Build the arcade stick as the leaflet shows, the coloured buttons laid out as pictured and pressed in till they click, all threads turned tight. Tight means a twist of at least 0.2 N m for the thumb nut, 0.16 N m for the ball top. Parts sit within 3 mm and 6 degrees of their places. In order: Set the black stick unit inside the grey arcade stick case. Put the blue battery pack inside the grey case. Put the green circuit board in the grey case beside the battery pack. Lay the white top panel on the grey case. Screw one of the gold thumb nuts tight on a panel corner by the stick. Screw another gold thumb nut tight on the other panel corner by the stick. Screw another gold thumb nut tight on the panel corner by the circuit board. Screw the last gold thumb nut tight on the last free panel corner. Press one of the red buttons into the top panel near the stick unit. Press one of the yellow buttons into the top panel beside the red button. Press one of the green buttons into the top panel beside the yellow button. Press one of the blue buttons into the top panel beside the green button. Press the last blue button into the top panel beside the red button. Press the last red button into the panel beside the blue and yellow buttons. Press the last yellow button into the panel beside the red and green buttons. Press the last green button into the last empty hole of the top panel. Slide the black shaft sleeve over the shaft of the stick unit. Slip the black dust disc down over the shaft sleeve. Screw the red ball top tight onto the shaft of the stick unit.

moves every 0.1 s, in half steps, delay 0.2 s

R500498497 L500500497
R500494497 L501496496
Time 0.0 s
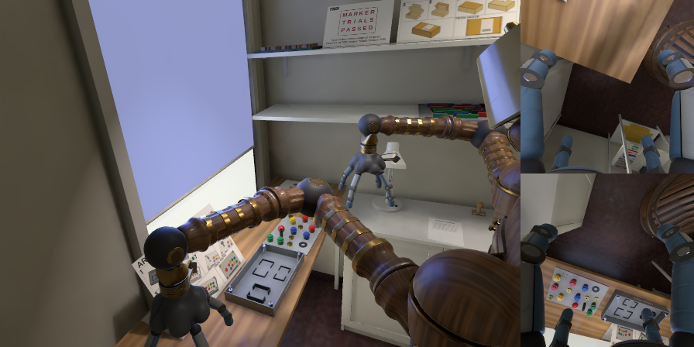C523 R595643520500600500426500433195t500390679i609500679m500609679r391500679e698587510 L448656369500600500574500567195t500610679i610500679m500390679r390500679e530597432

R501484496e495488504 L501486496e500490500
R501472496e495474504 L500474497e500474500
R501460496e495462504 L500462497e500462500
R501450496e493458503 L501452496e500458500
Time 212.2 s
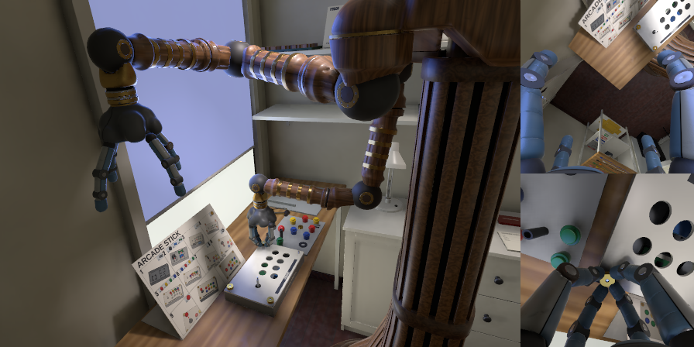C523 R489699528500600500417500444018t500481679i520499679m499518678r481509679e589632495 L428567407500600500547500588195t500610679i610500679m500390679r390500679e483507495

R503500501500596500500i477504487r519483489
R504500499502596499500e456464431
R503500501502596499500
R503500501500596500500t500515491m501480488r521491487
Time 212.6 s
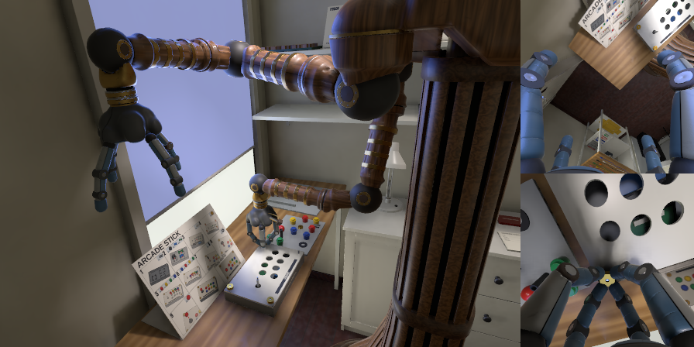C523 R489699528500600500401500514018t500481679i520500679m499518679r483501679e583626481 L428567407500600500547500588195t500610679i610500679m500390679r390500679e483507495

R503500501500596500500
R503500501502598499500
R502500499503598501500i476508486r520489487
R502500499503594501500t500517491i477511486m497480488r520485487e445446455
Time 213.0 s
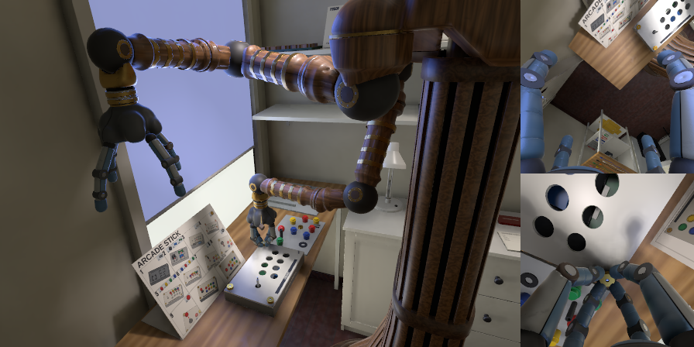C523 R490699529500600499435501576018t500480679i520497679m501518679r483502679e573617467 L428567407500600500547500588195t500610679i610500679m500390679r390500679e484507495

R502498499500580500500t500516491i477512486m495482489
R500498500500564500500i478510487m492481489r521487487
R501498502503538501500
Rt501515492i478511487m489480489
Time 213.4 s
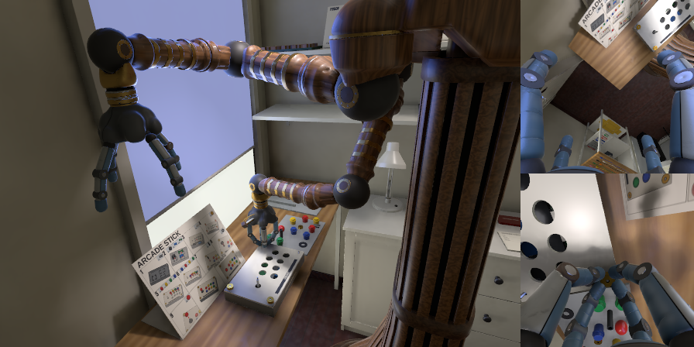C523 R490699528500600499498501600016t500481678i519497679m506517678r482500679e563607457 L428567407500600500547500588195t500610679i610500679m500390679r390500679e484507495

hold
Rt501515492i478512487m487481489
R499500503500504500500
R501500502500520500500
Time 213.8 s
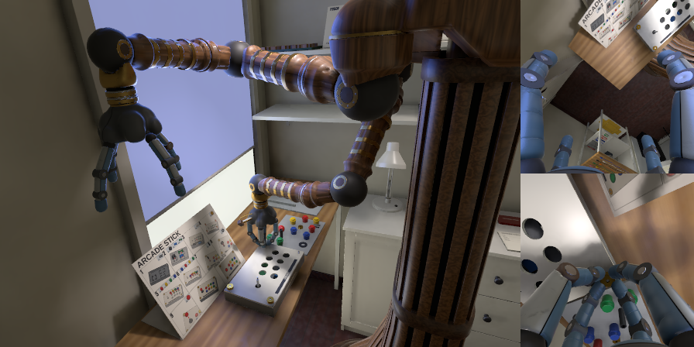C523 R490699528500600500514500599017t500481679i519497679m505517678r482500679e561604456 L428567407500600500547500588195t500610679i610500679m500390679r390500679e484507495

R501500502500536500500t501515491m489481488
R501500502500530500500
Rt501516491m489481488r522490486
Rt501515491
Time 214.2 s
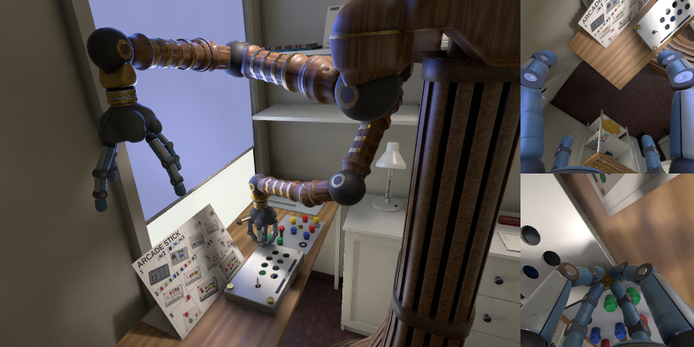C523 R490699528501600500526500597017t500481679i519499679m503518678r482499679e559602455 L428567407500600500547500588195t500610679i610500679m500390679r390500679e484507495

Rt501515491m488480488
Rt501513493i482504490m494483491r519495489
Rt500505498i493503497m497494497r507497497
Rt500499500i500501500m501500500r499500500
Rt500499500i501501500m500501500
Rt500499500i502501500m500502500r498499500
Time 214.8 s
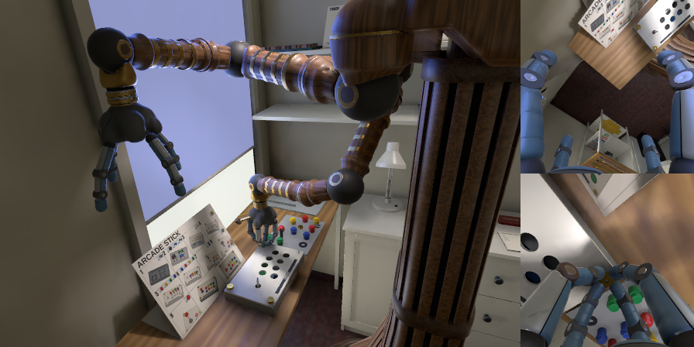C523 R490699528501600500530500595018t500480679i519498679m502518679r481500679e558601455 L428567407500600500547500588195t500610679i610500679m500390679r390500679e484507495

Rt500498499i502501499m499502499
Rt500495499i505501499m499506499r494499499
R503500501t500492499i506501500m499507500r491499499
Rt500495500m499506500r491499499
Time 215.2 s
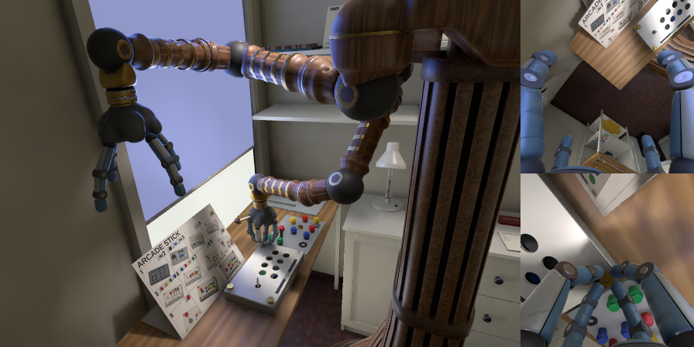C523 R490699528501600500531500595023t500478679i521499679m502520679r479500679e558601455 L428567408500600500547500588195t500610679i610500679m500390679r390500679e484507495

Rt500499501m499504501r496500501
R503496501r500500501
R503482501
R504464502498498501500m499500500
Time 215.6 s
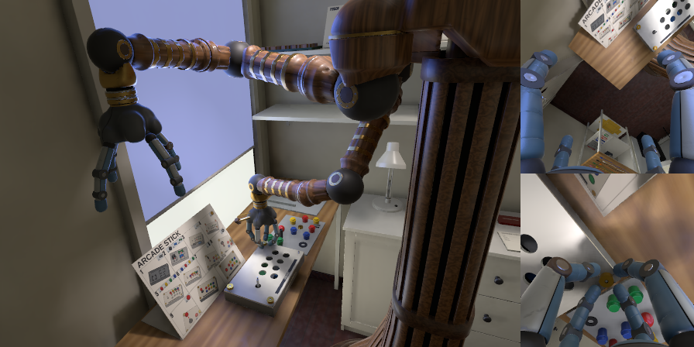C523 R490699528501600500531500595036t500472679i527500679m501527678r471499678e558601454 L428567407500600500547500588195t500610679i610500679m500390679r390500679e484507495

R517458515500484500500
R532466529500466500500
R550480546500446500500
R565492560500430500500
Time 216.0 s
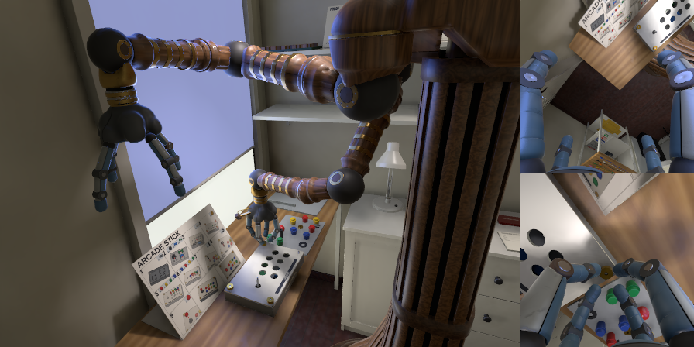C523 R491693529500600500527500596035t500473679i527500679m500528679r472500679e559600453 L427567407500600500547500588195t500610679i610500679m500390679r390500679e484507495

R571500568500422500500
R571502568497422499500
R569502566497422499500
R571500565500422500500
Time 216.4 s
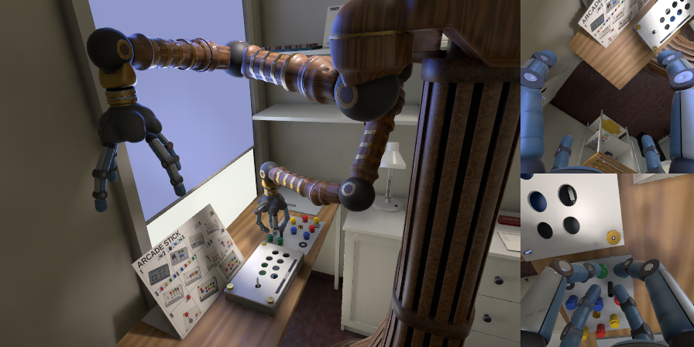C523 R503691541500600501478499597035t500473679i527500679m500528679r472500679e570613461 L428567408500600500547500588195t500610679i610500679m500390679r390500679e484507495

R570500564500422500500
R568500565499424498500
R569500566499424498500e557538577
R568504565497424499500
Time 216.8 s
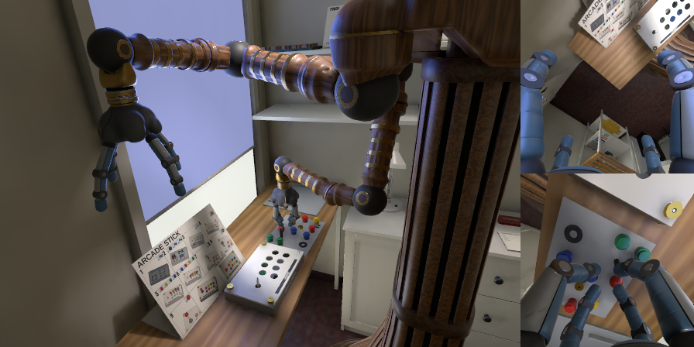C523 R518691555500600501427499568035t500473679i527500679m500528679r472500679e586625475 L428567408500600500547500588195t500610679i610500679m500390679r390500679e483507495

R557520556497436499500e521514539
R545538542499452498500e495502511
R527546522502472499500e481496494
R511544505502488499500e474494486
